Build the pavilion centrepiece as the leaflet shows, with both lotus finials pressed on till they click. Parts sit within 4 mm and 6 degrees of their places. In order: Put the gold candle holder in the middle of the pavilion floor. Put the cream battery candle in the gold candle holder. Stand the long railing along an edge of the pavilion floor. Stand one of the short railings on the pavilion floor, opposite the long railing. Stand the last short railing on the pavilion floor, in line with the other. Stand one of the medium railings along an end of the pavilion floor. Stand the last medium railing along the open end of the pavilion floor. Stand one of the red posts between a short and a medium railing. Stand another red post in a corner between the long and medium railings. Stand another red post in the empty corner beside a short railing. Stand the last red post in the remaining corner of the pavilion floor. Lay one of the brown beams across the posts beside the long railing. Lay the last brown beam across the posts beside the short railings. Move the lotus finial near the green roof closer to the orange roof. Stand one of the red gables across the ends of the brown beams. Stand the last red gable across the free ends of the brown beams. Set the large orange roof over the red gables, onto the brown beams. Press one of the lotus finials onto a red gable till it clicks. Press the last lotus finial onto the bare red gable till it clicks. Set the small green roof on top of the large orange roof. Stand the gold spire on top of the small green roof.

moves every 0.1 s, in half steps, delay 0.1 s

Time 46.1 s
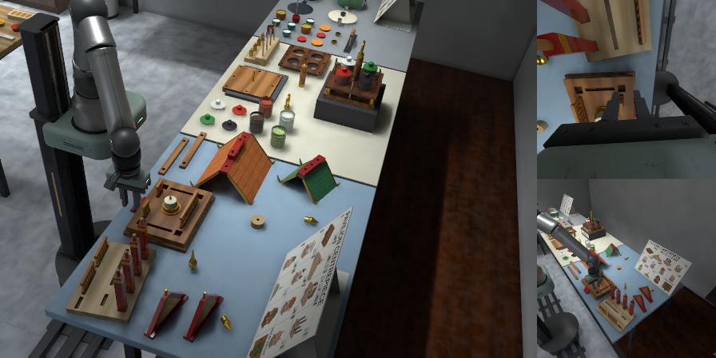C541 R430792536500600501403500525025e400675600

R445518414497490500500e475534442
R446518415497490500500
R451520422500492500500
R463526442500496500500
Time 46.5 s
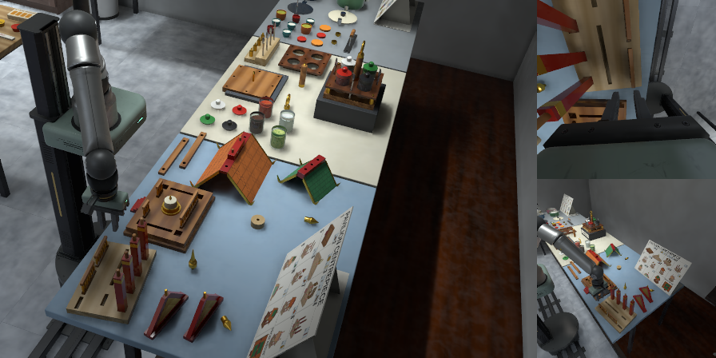C541 R418796517500600501402500518025e396682588

R479530469
R493524489497498500500
R498512496
hold
